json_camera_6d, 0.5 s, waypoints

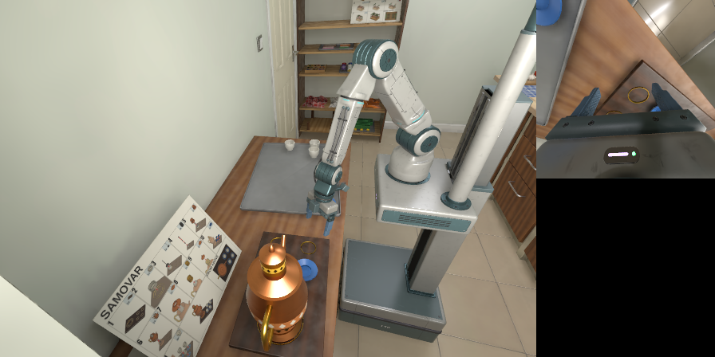R 183 167 979, -6 84 54, 50 49 -71, 93. Camera 827, -8 -79 -61
{"arm": {"position": [0.183, 0.167, 0.979], "rotation": [0.866, -0.227, 0.445, 0.496, 0.495, -0.714], "gripper": 0.093}}

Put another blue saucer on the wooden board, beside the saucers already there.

{"arm": {"position": [0.246, 0.057, 1.108], "rotation": [0.900, -0.318, 0.297, 0.428, 0.520, -0.739], "gripper": 0.093}}
